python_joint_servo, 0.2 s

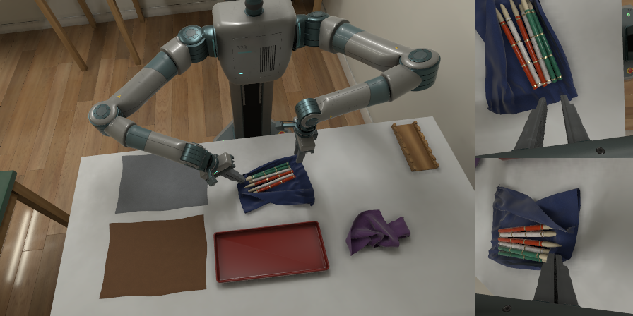R joints 82 52 -91 116 -80 55 -125, 536 -122 895, 0 57 -82, 6 -82 -57, 2. L joints 107 31 -106 120 99 -77 -3, 497 106 952, 0 0 -100, -100 0 0, 26. Torso joints 665. Base. Camera 1057 -133 1934, -51 1 -86, 11 99 -6
right.servo_j([1.436, 0.907, -1.592, 2.024, -1.400, 0.958, -2.187])
right.gripper.move(0.002)
left.servo_j([1.874, 0.539, -1.853, 2.102, 1.731, -1.338, -0.059])
left.gripper.move(0.026)
torso.move(0.665)
base.move(0.000, 0.000, 0.000)

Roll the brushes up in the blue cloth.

right.servo_j([1.472, 0.904, -1.605, 2.045, -1.417, 0.993, -2.030])
right.gripper.move(0.000)
